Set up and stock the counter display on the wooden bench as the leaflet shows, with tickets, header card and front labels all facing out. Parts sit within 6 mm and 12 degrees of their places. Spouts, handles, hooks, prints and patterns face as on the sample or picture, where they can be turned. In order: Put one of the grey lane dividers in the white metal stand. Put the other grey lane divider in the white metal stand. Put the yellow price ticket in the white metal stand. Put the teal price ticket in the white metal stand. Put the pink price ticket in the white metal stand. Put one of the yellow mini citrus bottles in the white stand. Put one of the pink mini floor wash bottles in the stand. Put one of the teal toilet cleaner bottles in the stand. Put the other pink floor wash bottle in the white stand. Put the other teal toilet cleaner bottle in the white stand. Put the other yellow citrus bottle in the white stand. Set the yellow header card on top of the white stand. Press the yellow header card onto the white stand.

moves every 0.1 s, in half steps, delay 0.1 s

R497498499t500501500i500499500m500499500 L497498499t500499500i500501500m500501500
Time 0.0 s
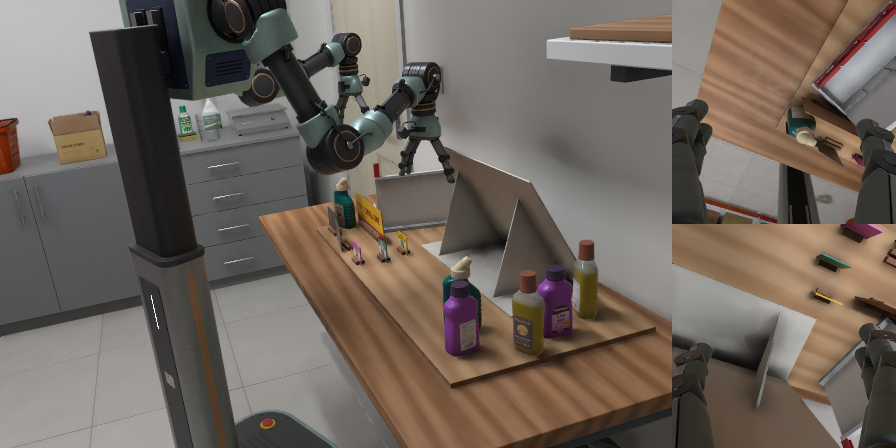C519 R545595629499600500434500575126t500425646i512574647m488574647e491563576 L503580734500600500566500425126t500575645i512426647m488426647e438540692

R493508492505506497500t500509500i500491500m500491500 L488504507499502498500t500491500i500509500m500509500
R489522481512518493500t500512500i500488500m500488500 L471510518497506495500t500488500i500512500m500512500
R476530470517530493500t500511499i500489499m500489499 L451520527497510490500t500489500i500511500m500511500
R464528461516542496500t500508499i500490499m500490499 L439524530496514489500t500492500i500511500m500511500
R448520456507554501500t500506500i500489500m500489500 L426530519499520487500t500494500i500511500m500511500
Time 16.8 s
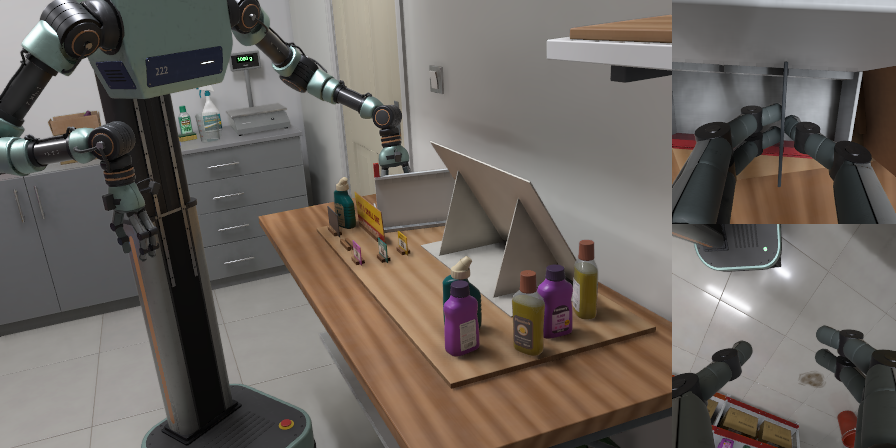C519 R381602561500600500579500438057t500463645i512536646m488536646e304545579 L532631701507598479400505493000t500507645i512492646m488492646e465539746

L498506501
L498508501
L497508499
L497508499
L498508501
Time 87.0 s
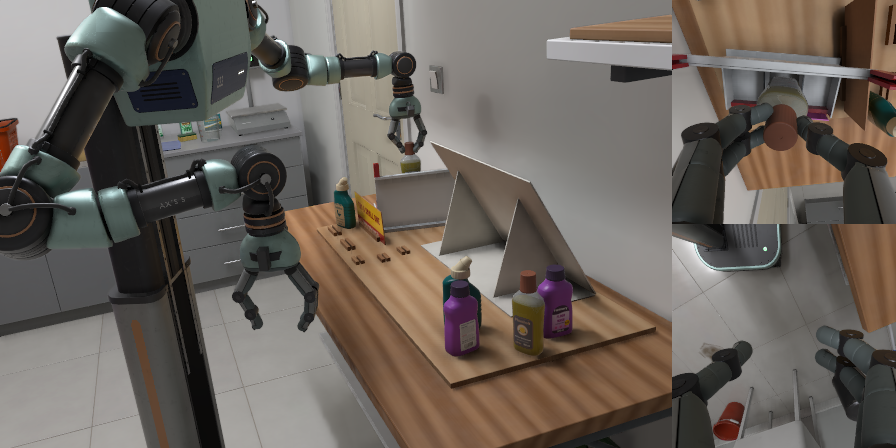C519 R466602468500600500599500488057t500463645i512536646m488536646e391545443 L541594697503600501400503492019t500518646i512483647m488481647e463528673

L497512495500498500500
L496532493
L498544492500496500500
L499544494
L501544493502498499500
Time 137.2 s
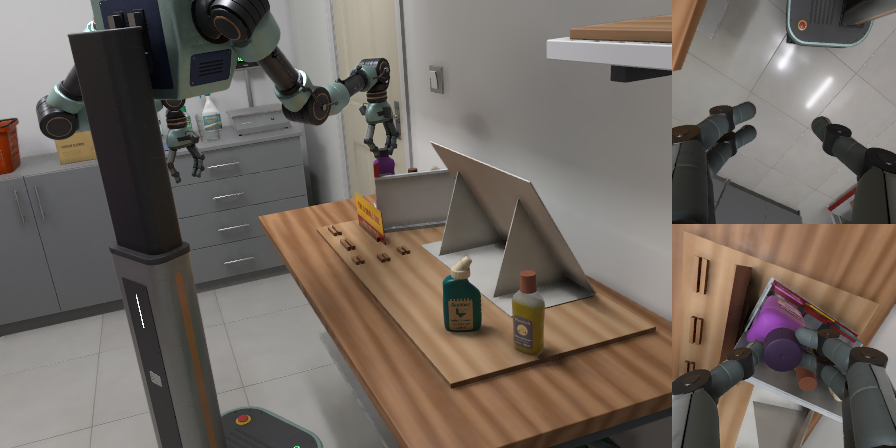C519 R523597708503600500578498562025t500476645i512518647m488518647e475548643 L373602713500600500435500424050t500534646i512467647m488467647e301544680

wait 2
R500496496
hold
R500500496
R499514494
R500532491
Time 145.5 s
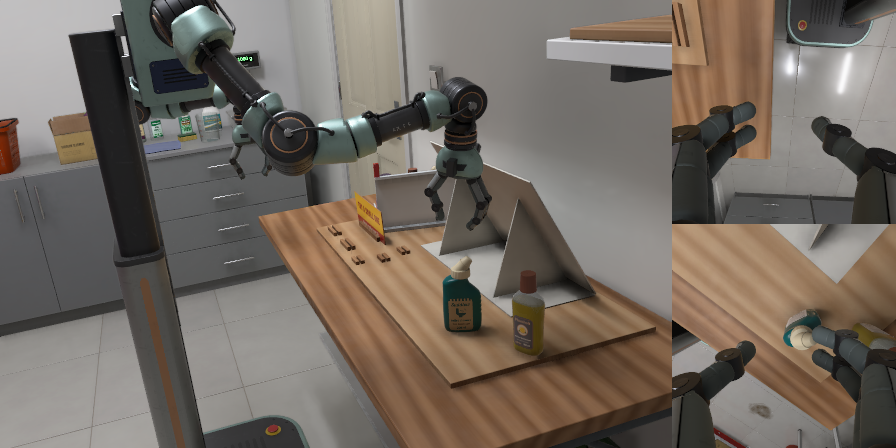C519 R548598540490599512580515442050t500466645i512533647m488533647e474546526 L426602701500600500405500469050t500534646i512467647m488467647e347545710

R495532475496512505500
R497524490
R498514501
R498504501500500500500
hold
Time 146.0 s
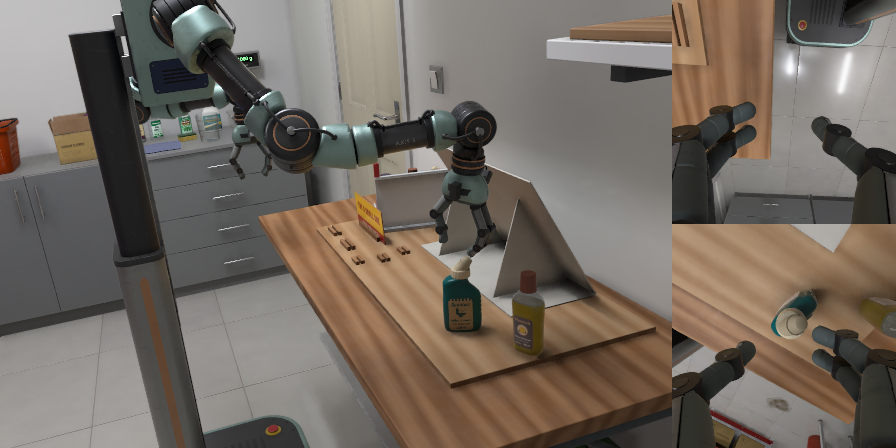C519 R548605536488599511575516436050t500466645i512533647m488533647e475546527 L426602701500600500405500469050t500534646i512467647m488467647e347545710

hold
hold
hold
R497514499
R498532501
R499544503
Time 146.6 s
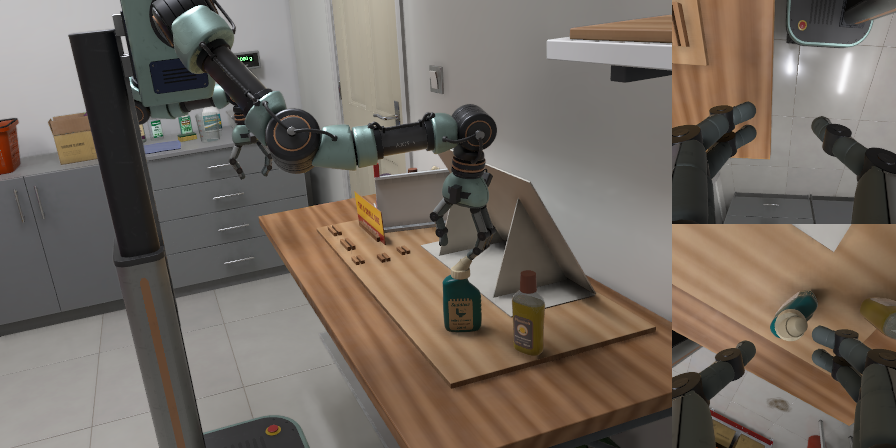C519 R547608535488599511575517436050t500466645i512533647m488533647e475547528 L426602701500600500405500469050t500534646i512467647m488467647e347545710

R499546503
R498540501
R497530499499502498500
R497520499
R497516499
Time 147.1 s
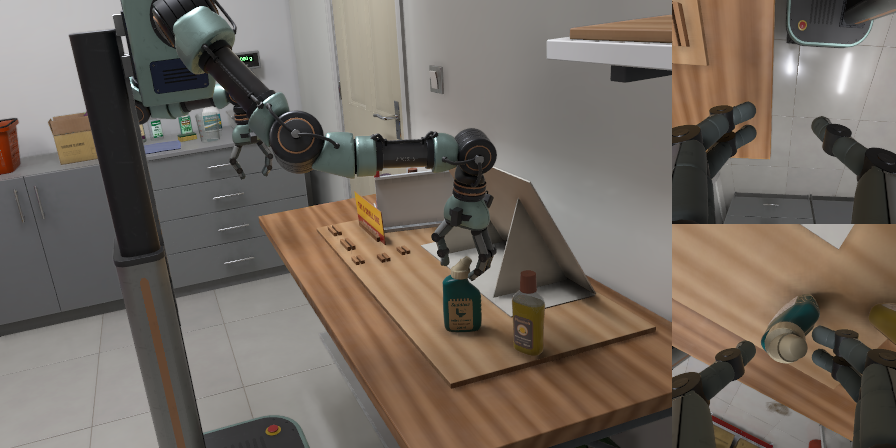C519 R548618536488599511574516435050t500466645i512533647m488533647e476548531 L426602701500600500405500469050t500534646i512467647m488467647e347545710

R500508500500500500500
hold
hold
hold
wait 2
R496496500
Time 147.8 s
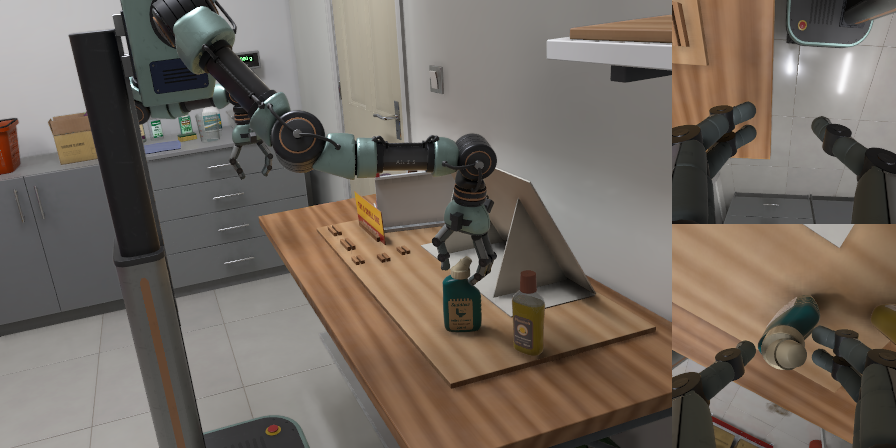C519 R548619536488599511574516435050t500466645i512533647m488533647e476548532 L426602701500600500405500469050t500534646i512467647m488467647e347545710

hold
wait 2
Rt500504500i500495500m500495500
hold
Rt500505500i500495500m500495500
Rt500504500i500495500m500495500
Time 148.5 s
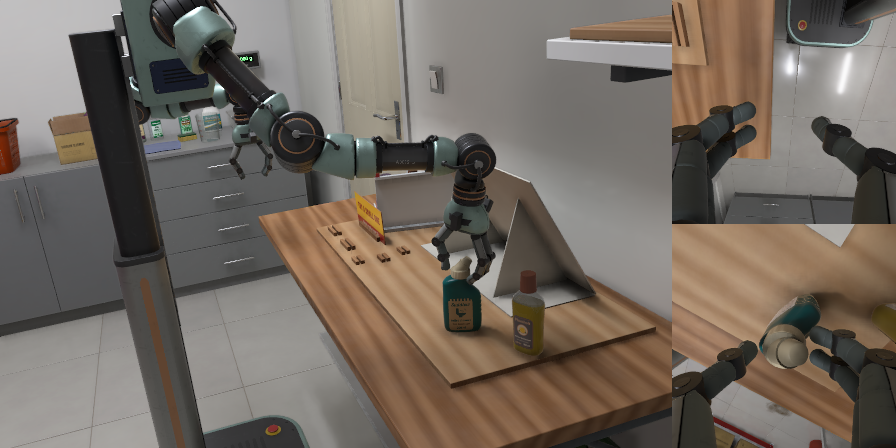C519 R548619536488599511574516435043t500469645i512529647m488529647e476548532 L426602701500600500405500469050t500534646i512467647m488467647e347545710

Rt500504500i500495500m500495500
Rt500504500i500495500m500495500
Rt500504500i500495500m500495500
Rt500504500i500500499m500495500
Rt500499500m500495500
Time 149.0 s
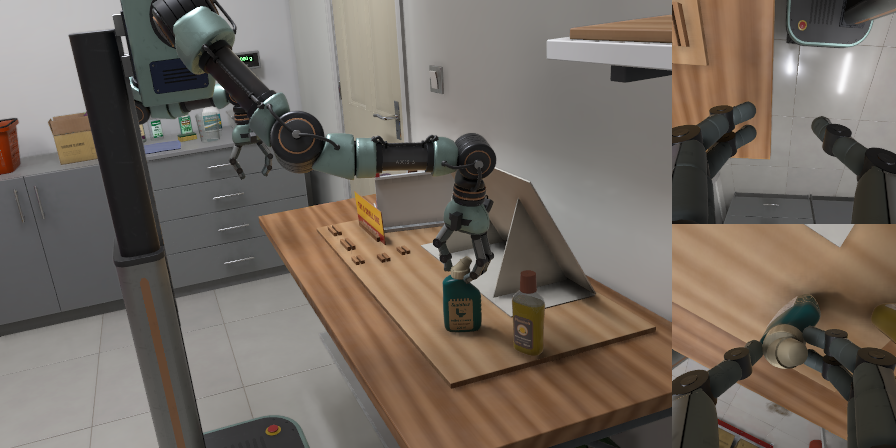C519 R548619536488599511574516435033t500474645i512524647m488523647e476548532 L426602701500600500405500469050t500534646i512467647m488467647e347545710

Rt500504499i500495499m500497499
Rt500511497i500489498m500493498
Rt500514496i500489498m500492497
R498490501m500492497
R498474501i500490497m500492497
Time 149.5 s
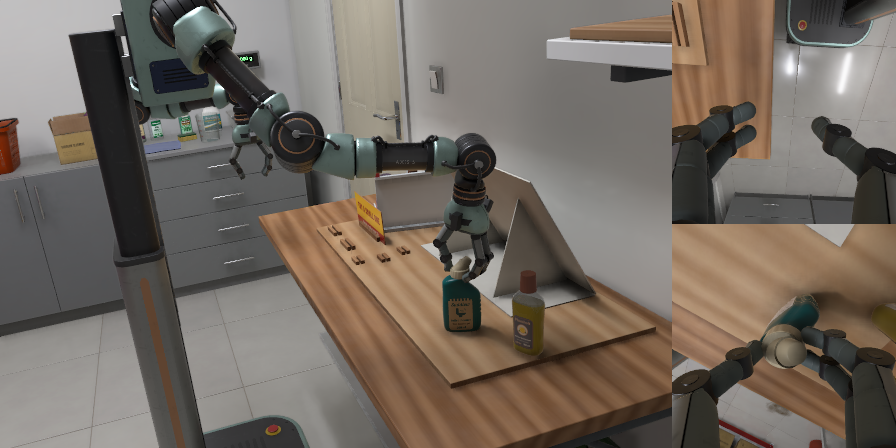C519 R547619536488599511574516435030t500475645i512523647m488521646e476548532 L426602701500600500405500469050t500534646i512467647m488467647e347545710

R499452498499496498500t500513496i500488497m500491497
R497432495501488497500t500515495i500487496m500490497
R495412491501470493500t500516495i500486496m500489497
R492400486501446486500t500517494i500485495m500488496
R492398482499430482500
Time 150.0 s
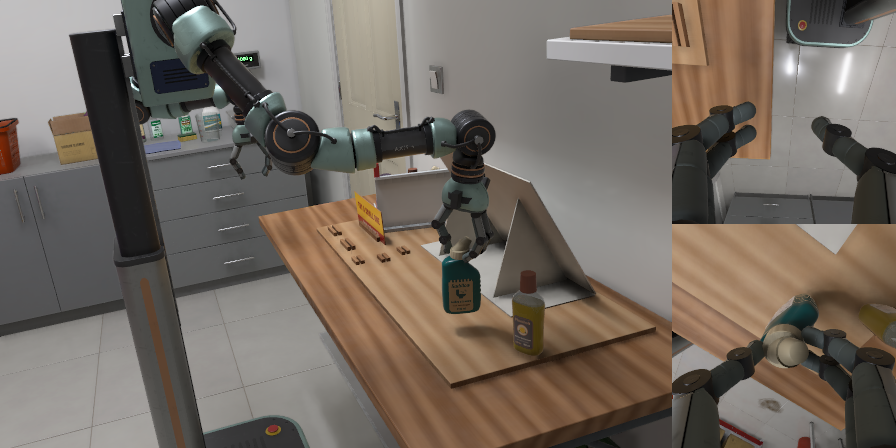C519 R547603535490599509584513448029t500476645i512523647m488521646e472546523 L426602701500600500405500469050t500534646i512467647m488467647e347544710

R495400480496426481500
R499404482495426482500i500484495
R506408485494424481500
R508410486492424482500
R511412487489426481500
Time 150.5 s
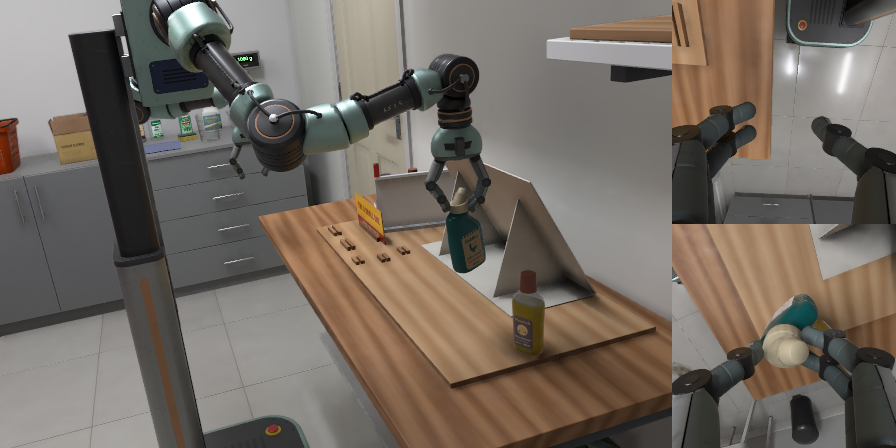C519 R548579530505600503599495513029t500476645i512523647m488521646e470537510 L426602700500600500405500469050t500534646i512467647m488467647e347545710

R515410489486426480500
R516414491485426481500
R517414490484426479500
R517418490482430480500
R516428491483438482500
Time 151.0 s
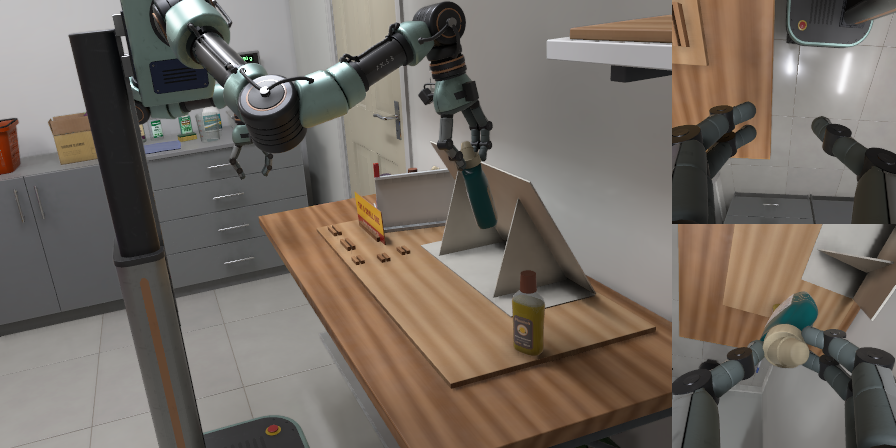C519 R553557526522597498567486573029t500476645i512523647m488520646e470526501 L426602701500600500405500469050t500534646i512467647m488467647e347545710

R515438494486448483500
R511452496488460486500
R506466499491472492500
R502478499494484494500
R500488500498494497500
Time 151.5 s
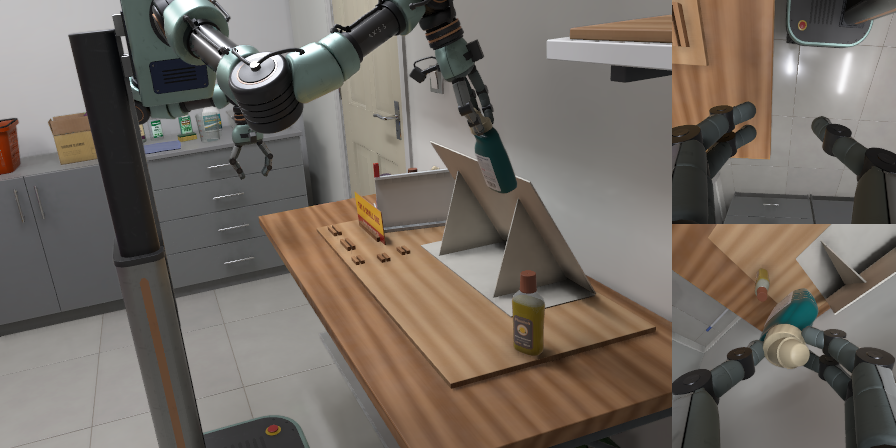C519 R557544525534594498532490594029t500476645i512523647m488520646e469519497 L426602700500600500405500469050t500534646i512467647m488467647e347545710

hold
hold
hold
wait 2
R495498503
hold
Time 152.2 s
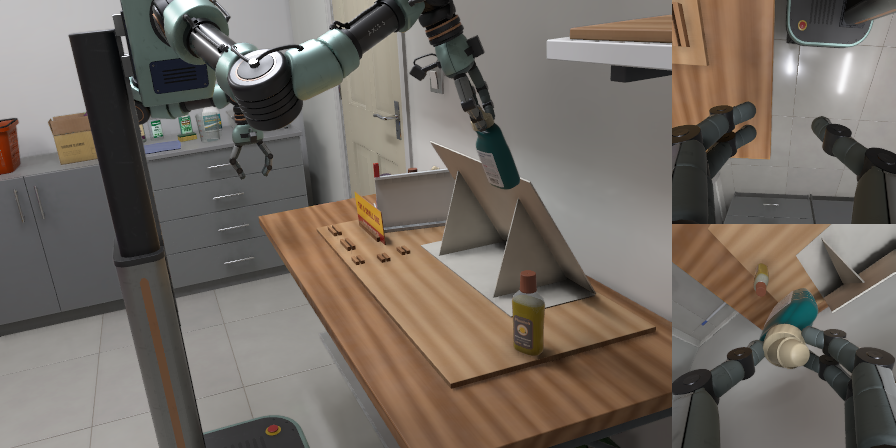C519 R557544525535594498531490594029t500476645i512523647m488520646e469519497 L426602700500600500405500469050t500534646i512467647m488467647e347545710

hold
hold
B500500502
B500500508
B500500517
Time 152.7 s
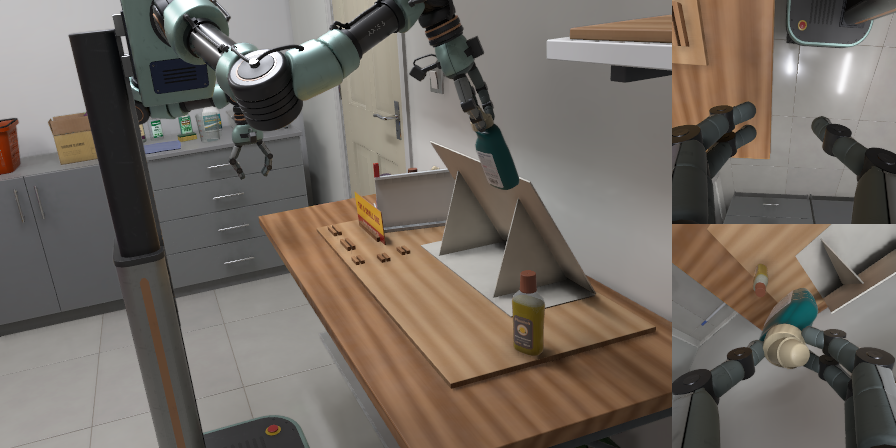C519 R558544526535594499530490595029t500476645i512523647m488520646e470519498 L425602701500600500405500468050t500534646i512467647m488467647e346545710

B501500526
B501500536
B501500544
B501499551
B502499558
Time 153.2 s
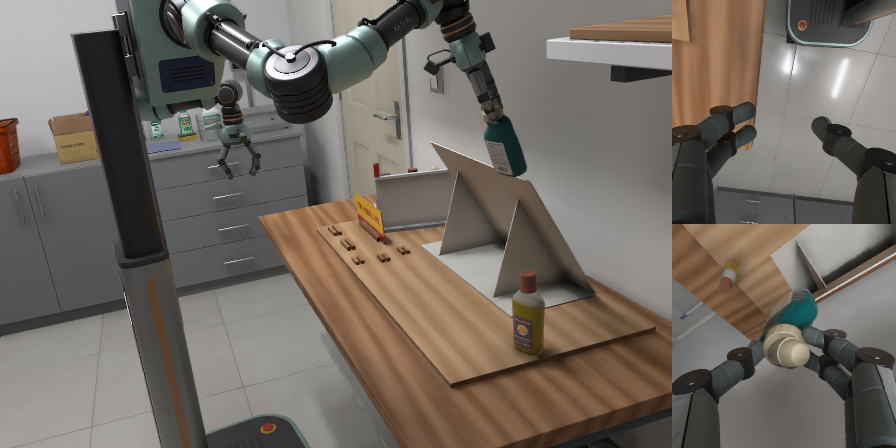C519 R569544550535594503517490598029t500476645i512523647m488520646e485519509 L413602704500600500410500456050t500534646i512467647m488467647e334545703

B502499566
B502500571
B501500575
B502500580
Ri500483494m500489497 B502499582
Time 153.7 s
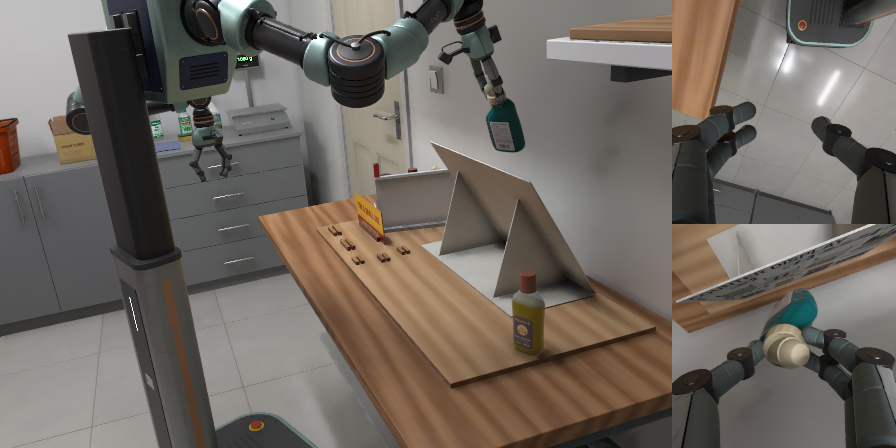C519 R580544598532594512491490599029t500476645i512523647m488520646e510519537 L389602706500600500425500434050t500534646i512467647m488467647e313545684

B502499583
B502500584
B502500583
B502499581
B502499579
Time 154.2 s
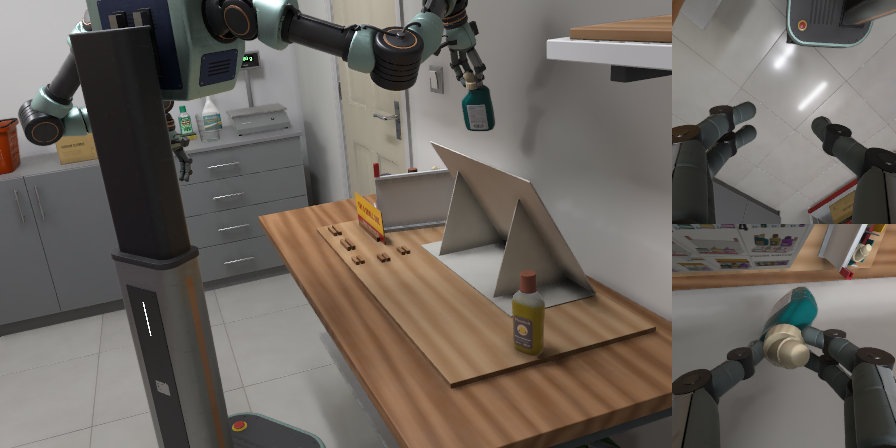C519 R576544655527594521461490592029t500476645i512523647m488520647e528519576 L362602701500600500449500414050t500534646i512467647m488467647e296544656

B502500577
B501500574
B501500565
B501499560
B502499553
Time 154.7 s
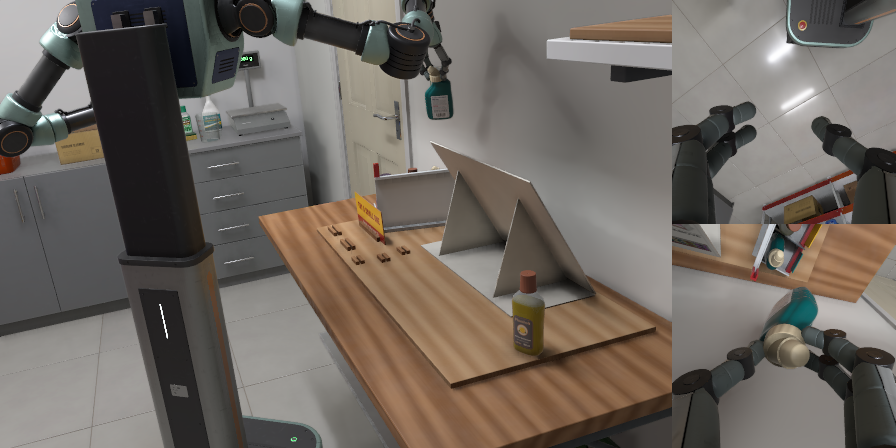C519 R559544700521594528439490579029t500476645i512523647m488520647e533519611 L341602689500600500473500404050t500534646i512467647m488467647e288544629

B501500546
B501500537
B501500529
B501500520
B500500510
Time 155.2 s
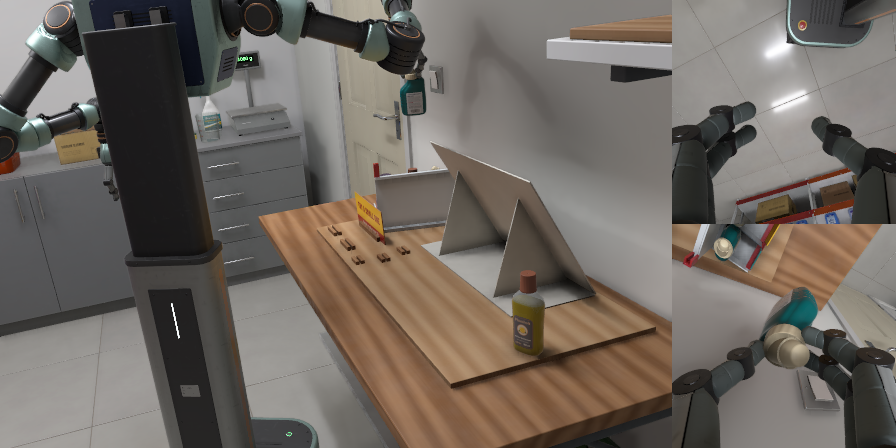C519 R547544721517594530429490570029t500476645i512523647m488520647e533519630 L332602682500600500485500401050t500534646i512467647m488467647e287544616

hold
hold
hold
hold
hold
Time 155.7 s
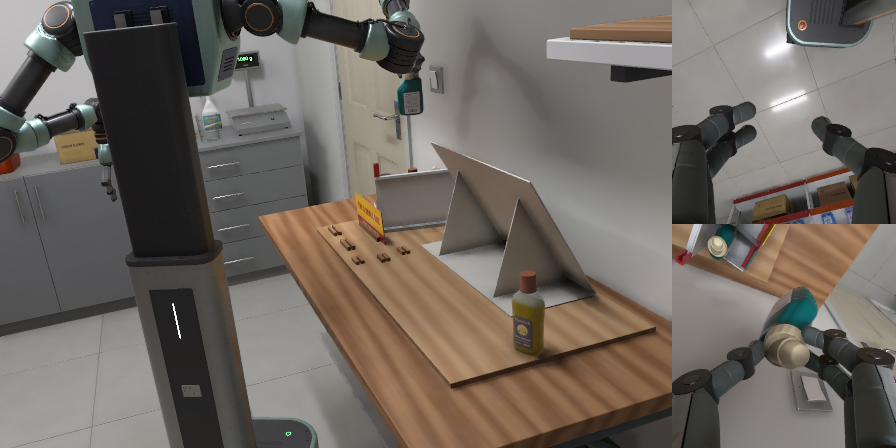C519 R547544722517594530429490570029t500476645i512523647m488520647e533519630 L331602681500600500486500401050t500534646i512467647m488467647e287545615

hold
R502516492496496500500
R509538483491492500500
R518566479488490502500
R523582476485486502500
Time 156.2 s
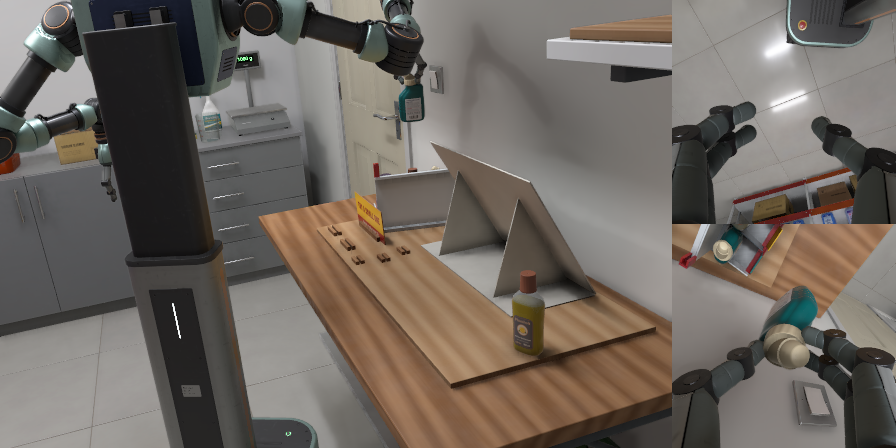C519 R549552719515596526426494567029t500476645i512523647m488520647e532520629 L331602682500600500486500401050t500534646i512467647m488467647e288545615

R527596478479484500500
R528602480477484499500
R525602484478486501500
R526596485479490500500
R523588485481492499500
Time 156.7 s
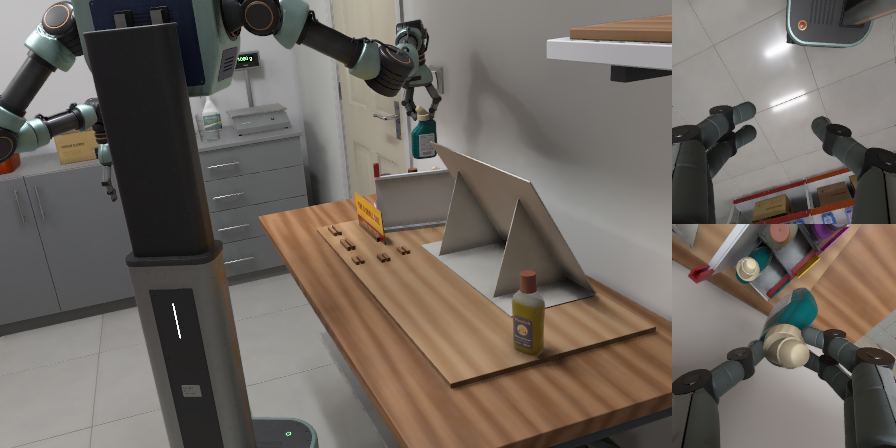C519 R556580714511599508418504557029t500476645i512523647m488520647e524534635 L331602682500600500486500401050t500534646i512467647m488467647e288545615

R521576484485494497500
R514554485489496497500
R510542485
R506528485497500499500
R501520486
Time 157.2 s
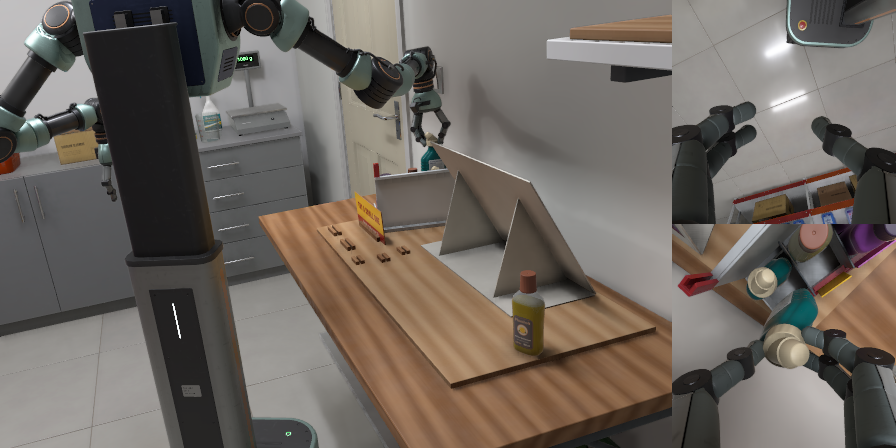C519 R561595711511599499416510553029t500476645i512523647m488520647e519539639 L331602682500600500486500401050t500534646i512467647m488467647e287544615

R499508489
hold
hold
hold
hold
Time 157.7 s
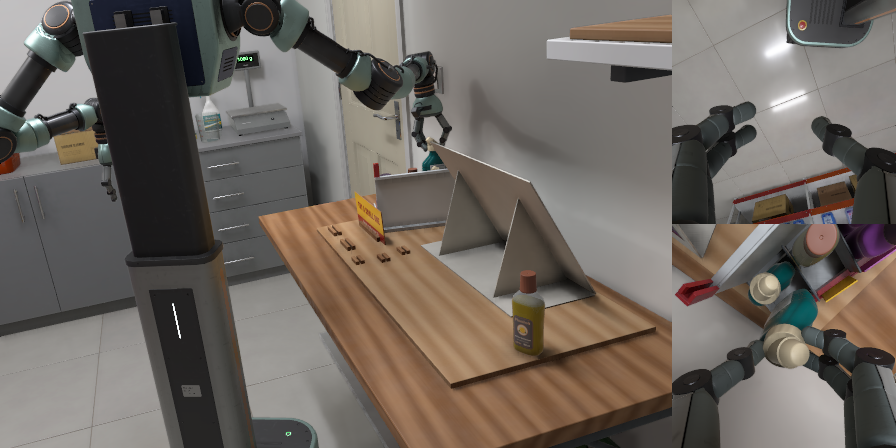C519 R561597710511599499416510553029t500476645i512523647m488520647e519539638 L331602682500600500486500401050t500534646i512467647m488467647e287545615

hold
R497494499
hold
hold
R499496498
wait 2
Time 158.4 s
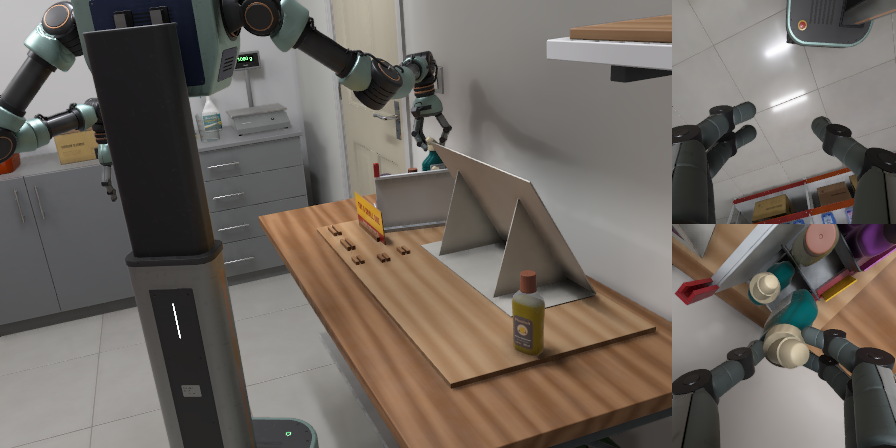C519 R561597710512599499416510553029t500476645i512523647m488520647e519539639 L331602682500600500486500401050t500534646i512467647m488467647e287545615

R498514497
R499532494
R500542491499502498500t500516495i500482493
R500546491
R500546491
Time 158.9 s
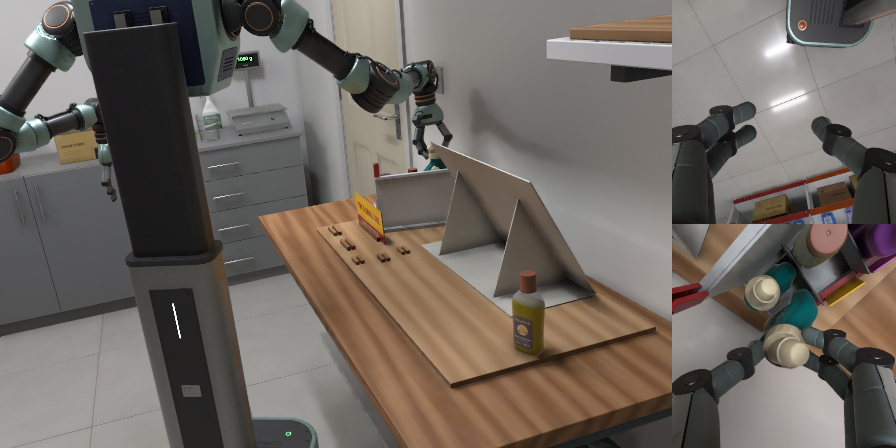C519 R561605709512599499417511554029t500476645i512523647m488520647e516542639 L331602682500600500486500401050t500534646i512467647m488467647e287545615

R499544494
R500536496
R499526498
R497518499
R497512499
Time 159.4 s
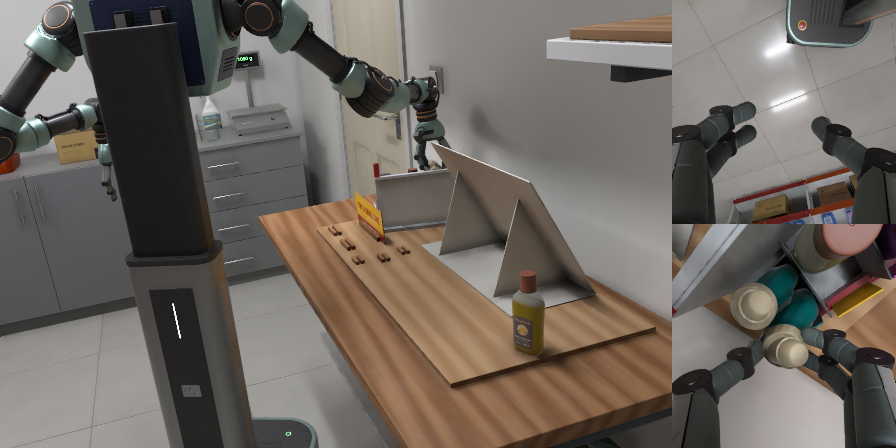C519 R561615708512599499417511554029t500476645i512522646m488520647e514544642 L331602682500600500486500401050t500534646i512467647m488467647e287545615

R499504498
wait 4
Rt500512496i500487495m500493497
Rt500504499i500495499m500497499
Rt500499500i500501500m500501500
Rt500498500i500502500m500502500
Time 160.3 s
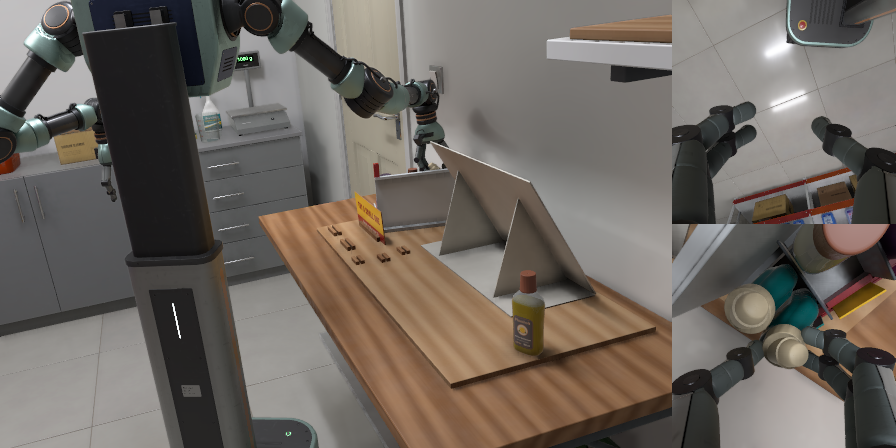C519 R561616708512599499417511554030t500475645i512523647m488520646e513545642 L331602682500600500486500401050t500534646i512467647m488467647e288545615

Rt500497500i500503500m500503500
Rt500496500i500504500m500504500
Rt500493500i500509500m500511500
Ri500509500
Ri500504500
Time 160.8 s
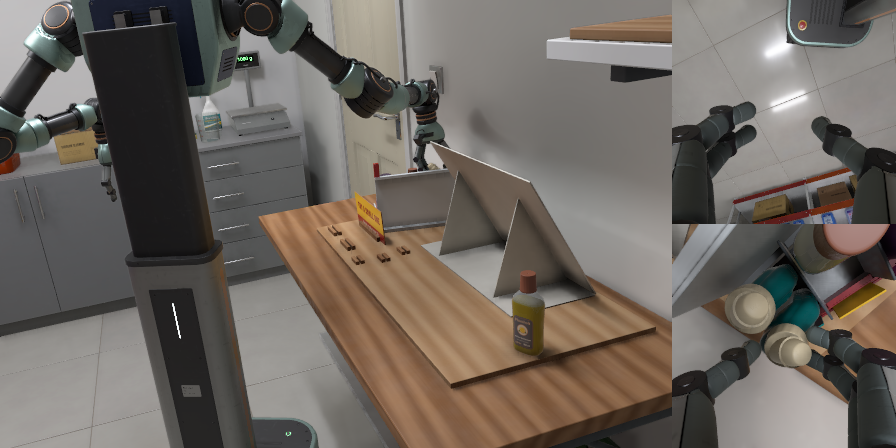C519 R561616708512599499417511554044t500468646i512531647m488529647e513545642 L331602682500600500486500401050t500534646i512467647m488467647e288545615

hold
R499496498
R497480499
R497458499
R499432498
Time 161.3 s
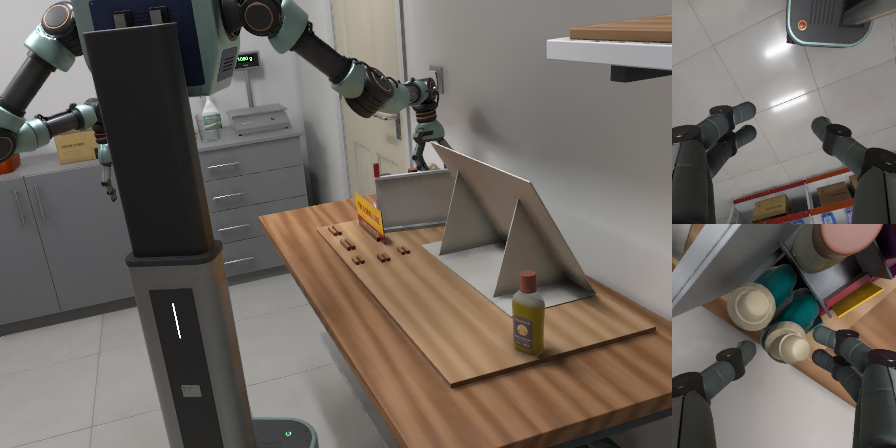C519 R561612709512599499417511554050t500466646i512533647m488533647e514544641 L331602682500600500486500401050t500534646i512467647m488467647e288545615

R497416495500498500500
R495398487498490501500
R493392476497482504500
R495394466498472508500
R497404458497468511500
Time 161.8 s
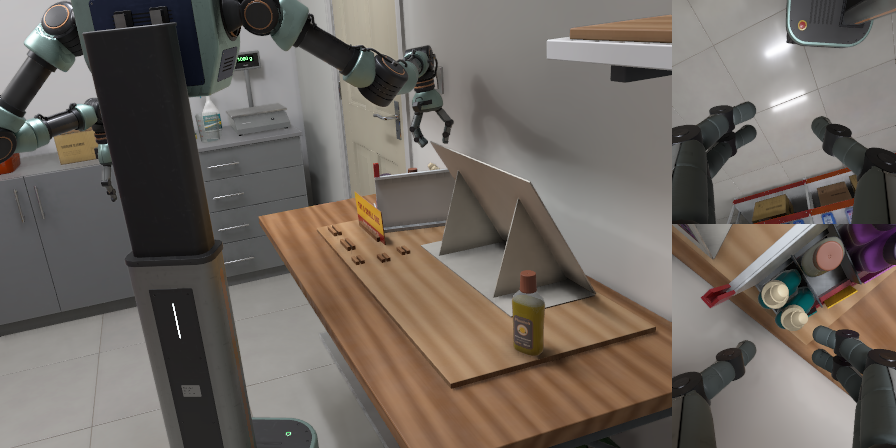C519 R560587705511599499410510543050t500466646i512533647m488533647e525534631 L331602682500600500486500401050t500534646i512467647m488467647e288545615

R501418461497470511500
R505436468499478510500
R505454476499484507500
R504468482500490504500
R499484489500494504500
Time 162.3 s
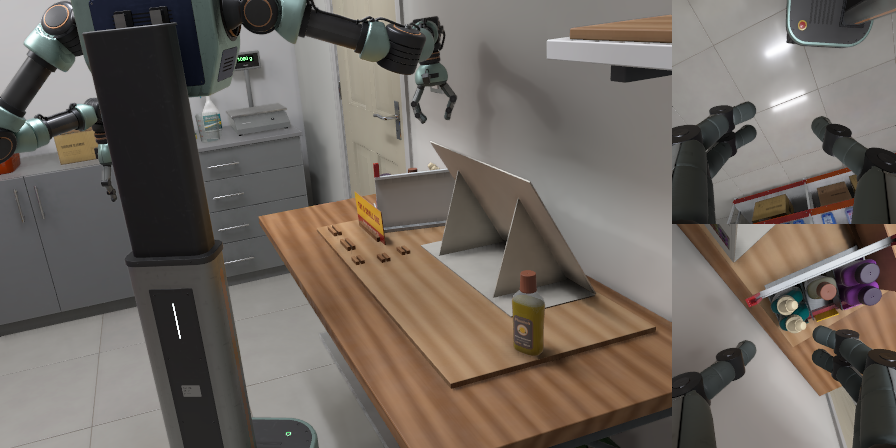C519 R561572697504600499403504525050t500466646i512533647m488533647e534517622 L331602682500600500486500401050t500534646i512467647m488467647e288545615

R498492497501498502500
hold
R499498498
hold
B499499494
B498497485
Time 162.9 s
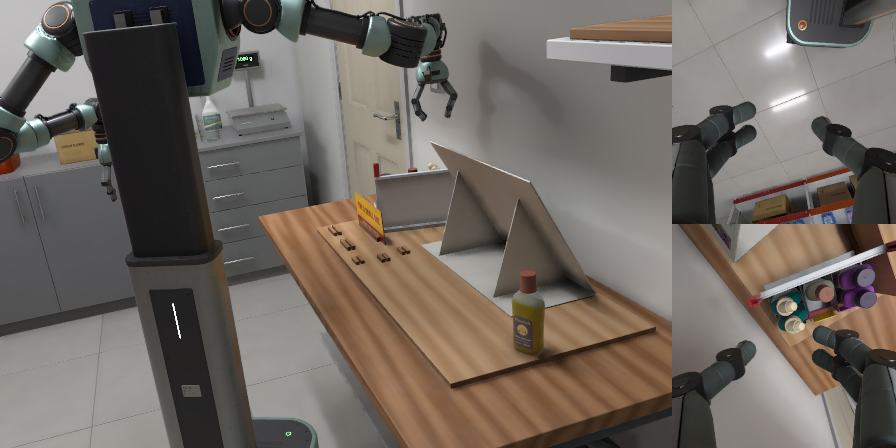C519 R562572696503600500403503525050t500466646i512533647m488533647e534516621 L332602682500600500485500401050t500534646i512467647m488467647e288545615

B496494473
B494492463
B492490452
B491489443
B490488436
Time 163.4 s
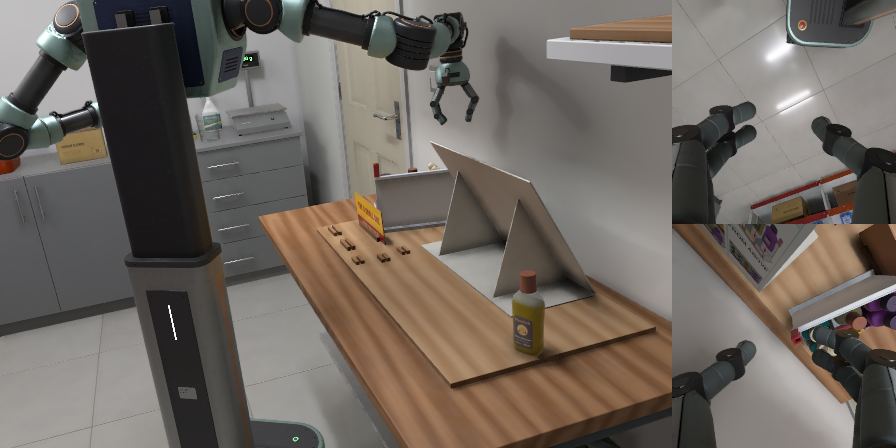C519 R576572667503600499408503539050t500466646i512533647m488533647e538515596 L346602687500600500471500404050t500534646i512467647m488467647e293544628

B489487431
B488485424
B487484420
B487484419
B487485420
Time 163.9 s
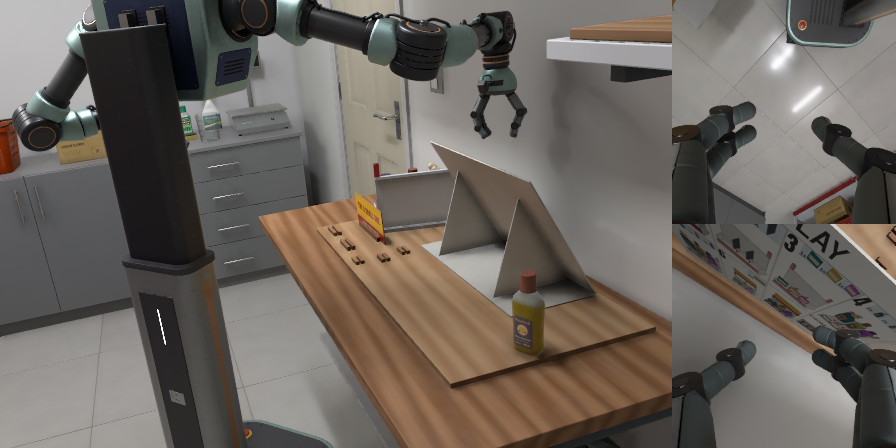C519 R590572608502600499422503563050t500466646i512533647m488533647e534515550 L375602690500600500446500416050t500534646i512467647m488467647e307545648

B488485421
B488486424
B489486427
B489487433
B491488441
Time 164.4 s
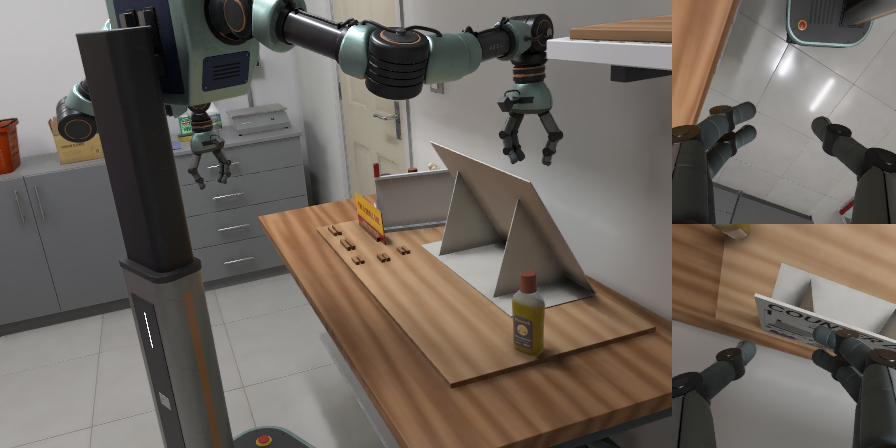C519 R587572548502600498442503582050t500466646i512533647m488533647e518516508 L403602686500600500425500434050t500534646i512467647m488467647e326545663

B492490450
B494492458
B495494469
B497496480
hold
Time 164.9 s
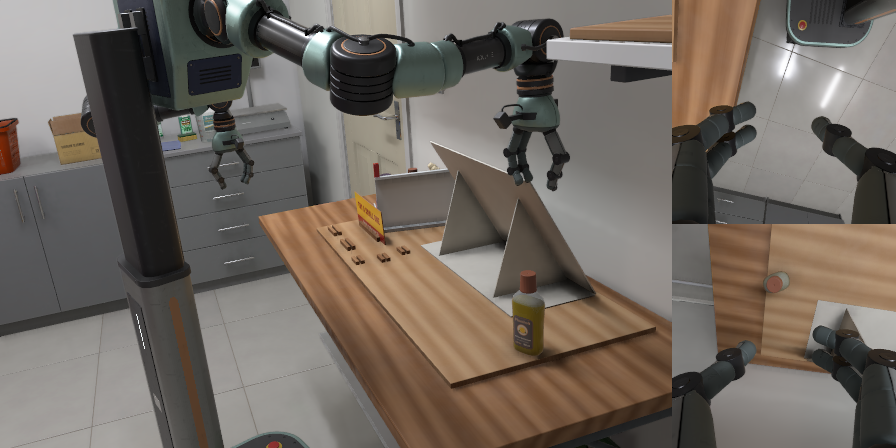C519 R579572518502600498454503589050t500466646i512533647m488533647e505516488 L416602680500600500416500445050t500534646i512467647m488467647e337545669

hold
hold
hold
hold
hold
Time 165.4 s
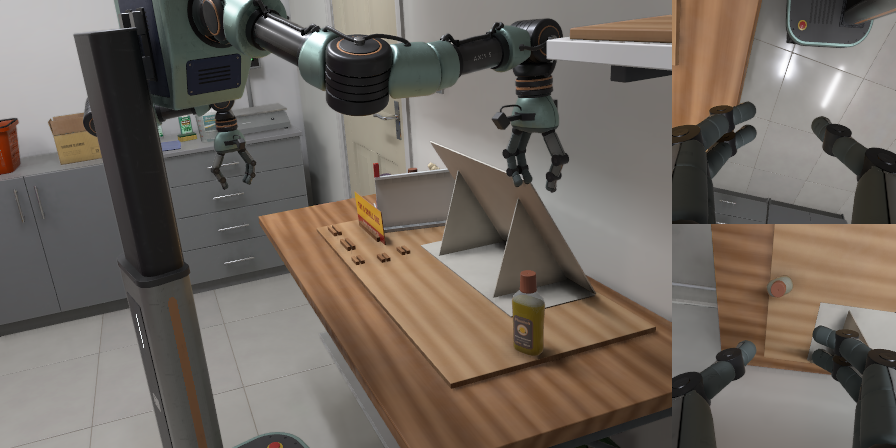C519 R579572518502600498454503589050t500466646i512533647m488533647e505516488 L416602680500600500416500445050t500534646i512467647m488467647e337545669

R493516492500496500500t500502500i500498500m500498500
R489538488500490500500t500504499i500497499m500497499
R484564484501482502500t500502500i500498500m500498500
R480580481503476501500t500504500i500496500m500497500
R479588480503474501500t500499500i500500501m500500501
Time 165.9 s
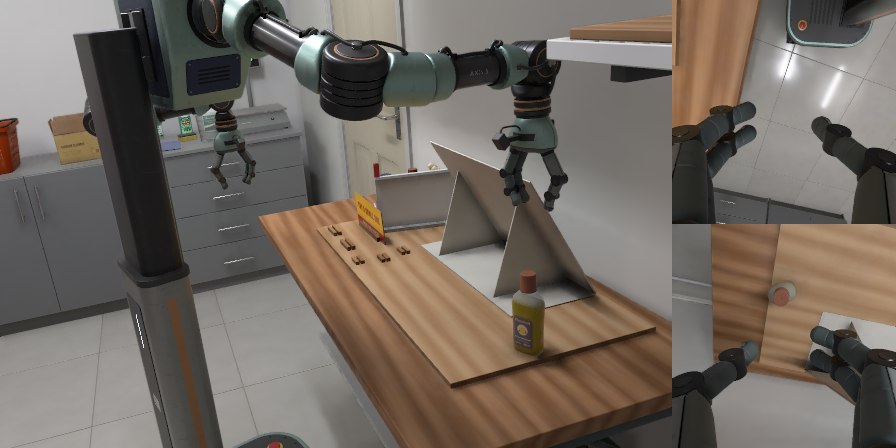C519 R577584515501600499444502583044t500469645i512530647m488531646e502518487 L416602680500600500416500445050t500534646i512467647m488467647e337545669

R481588479503474501500t500499500
R486574483501478502500i500501500
R489560488500484500500
R493540495500492500500
R495528498
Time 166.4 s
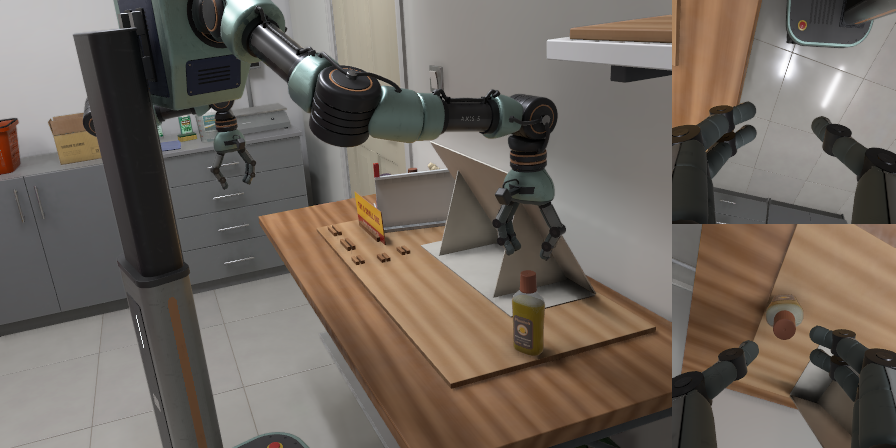C519 R574603511500600500431500572045t500468645i512531647m488531647e498528490 L416602680500600500416500445050t500534646i512467647m488467647e337545669

R498512501
hold
hold
hold
R497518499
R497536499500502500500
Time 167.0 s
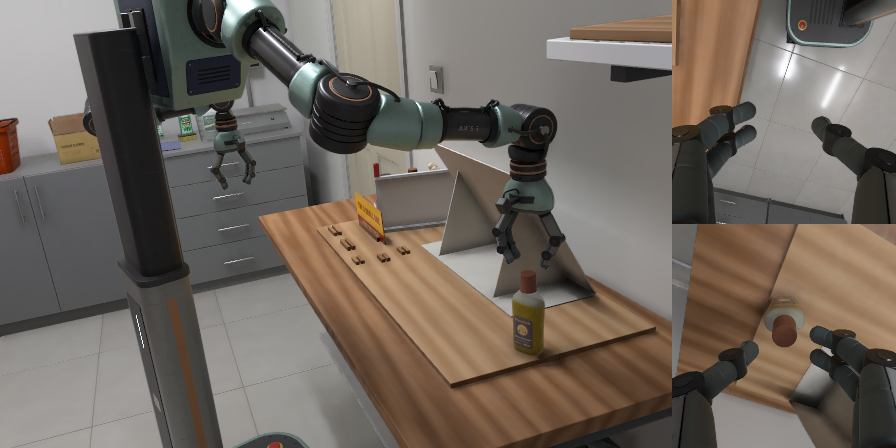C519 R574605511500600500431500572045t500468645i512531647m488531647e498531492 L416602680500600500416500445050t500534646i512467647m488467647e337545669

R497542502
R498538501499502498500
R498530501
R498520501
R498508501
